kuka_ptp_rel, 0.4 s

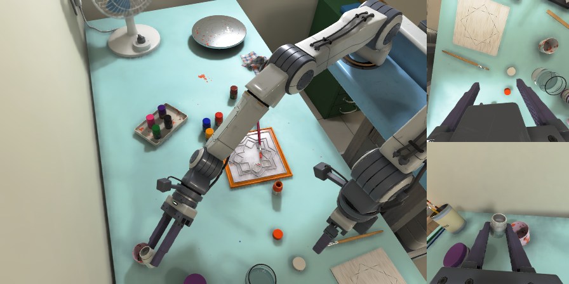R joints -21 81 49 132 25 69, 991 163 64, 71 60 -37, 40 -78 -49, 31. L joints 12 19 126 0 35 102, 613 257 138, 1 0 -100, 91 42 1, 78. Torso joints 651. Camera 928 417 793, -18 -57 -80, -95 30 0

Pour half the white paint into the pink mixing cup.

R: PTP_REL {A1 0.63, A2 0.18, A3 -1.50, A4 -3.76, A5 -0.78, A6 19.30}
R: GRIP(1.0)
L: PTP_REL {A1 0.36, A2 -6.45, A3 4.75, A4 0.68, A5 1.84, A6 -12.22}
L: GRIP(77.7)
